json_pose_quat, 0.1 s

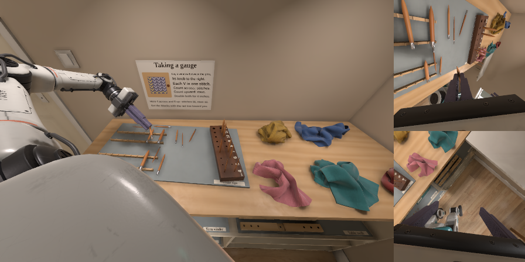R 274 -280 331, 15 3 -99, -29 -95 -8, 128. L 317 519 183, 18 -79 -58, 65 -35 67, 7. Base. Head 42 41. Camera 132 57 545, 56 51 -66, 67 -74 0
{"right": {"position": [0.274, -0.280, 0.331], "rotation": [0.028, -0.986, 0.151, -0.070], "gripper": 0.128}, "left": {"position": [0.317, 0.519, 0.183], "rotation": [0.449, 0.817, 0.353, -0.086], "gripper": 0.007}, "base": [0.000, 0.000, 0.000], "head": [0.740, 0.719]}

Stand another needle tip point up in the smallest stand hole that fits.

{"left": {"position": [0.342, 0.493, 0.195], "rotation": [0.438, 0.850, 0.286, -0.064], "gripper": 0.000}, "head": [0.738, 0.720]}
